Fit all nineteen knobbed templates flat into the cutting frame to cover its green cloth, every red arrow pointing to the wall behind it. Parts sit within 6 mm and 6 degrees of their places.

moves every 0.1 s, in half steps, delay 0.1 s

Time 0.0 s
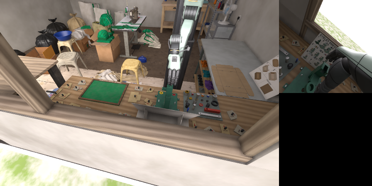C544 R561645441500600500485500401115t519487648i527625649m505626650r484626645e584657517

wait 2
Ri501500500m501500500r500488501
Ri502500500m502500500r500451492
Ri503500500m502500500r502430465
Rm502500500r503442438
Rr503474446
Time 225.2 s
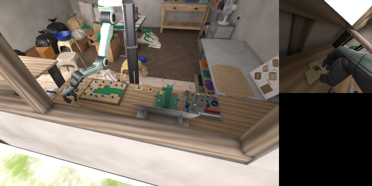C544 R349700435500600500401500487024t520535648i531578650m508578650r487549580e404658524

R487500483500524502500
R491500492500512502500
hold
hold
hold
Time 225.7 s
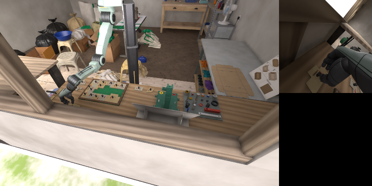C544 R345701431500600500400500507024t520535648i531578650m508578650r487549580e402649515

R502516498i500499500m500498500
R502534498m500499499
R502542498t500504500i499497500m500497499r500500498
R500542498t500500501i500498500m500499500r500499500
R500536500t500499500i500499500
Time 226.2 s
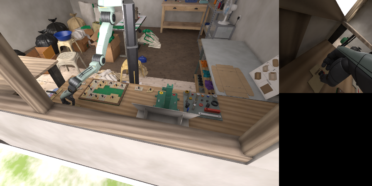C544 R346707430500600500400500507022t520535648i531577650m508577649r487549579e402649515

R500524502t500504499i500497499m500497499r500500499
R500512502t500501500i499500500m500499500r500500501
Ri500501500
R500500500500502500500r500500501
Rt500500501i500499500m500499500
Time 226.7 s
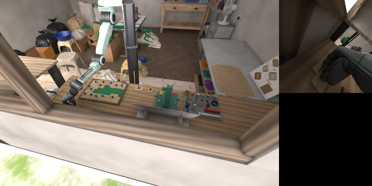C544 R346712430500600500400500506018t520537648i530575650m508575650r487548580e402648515

Rt500504500i500496500m500495500
Rt500505500i500496500
Rt500506500i500495500m500495500
Rt500505500i500495500m500495500
Rt500505500i500495500m500495500
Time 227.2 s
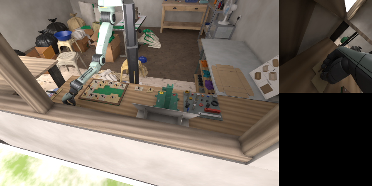C544 R346712430500600500400500507010t520541649i531571650m508570650r487548580e402648515

Rt500500499i500495500m500500499
Rt500503499i500499500m500498499
Rt500507498i499499499m499496498r500500499
Rt501510498i499499499m499495499r500500496
Ri499498499
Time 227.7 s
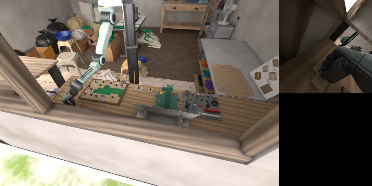C544 R346712430500600500400500507006t520543649i531567650m508568650r487548579e402648515

Rt500507498r500500496
Rt500507498i500496499m500495498r500500497
Rr500500497
Rr500500497
R500498500i499497499m500496498r500501497
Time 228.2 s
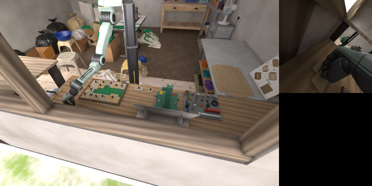C544 R346712430500600500400500507005t520544649i531567650m508568650r487548573e402648515

R500480500
R500456500
R502440500500496500500r500502499
R505438505500492500500
R512446510500478500500
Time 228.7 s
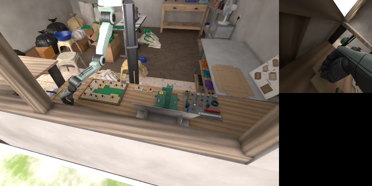C544 R346702430500600500400500505005t520544649i531567650m508568650r487550570e402649515

R519456518500466500500
R524462525500456500500
R527466528500448500500
R531470528502444500500
R533470529502442498500
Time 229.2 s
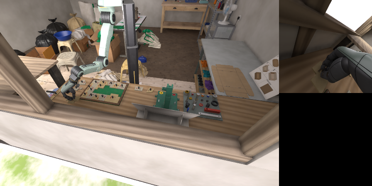C544 R352691436499600499406499467005t520544649i531567650m508568650r487551570e405660527

R531470528500444498500
R524474523500454500500
R517482515500468500500
R509492506500484498500
hold
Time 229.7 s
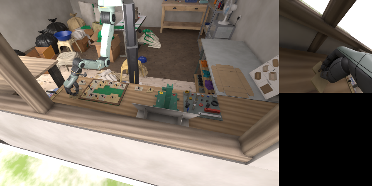C544 R359684442499600500427499431005t520544649i531567650m508568650r487551570e405667538

R498500500
hold
hold
R500490500e500492500
R500478500e500478500
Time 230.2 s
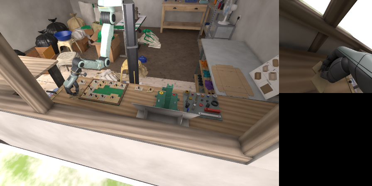C544 R359684442500600500428500431005t520544649i531567650m508568650r487551570e405667538

R500466500e500466500
R500458500e500460500
R500448500e499456496
R500450500t499507498r500500499e499458496
R500460500e500462500
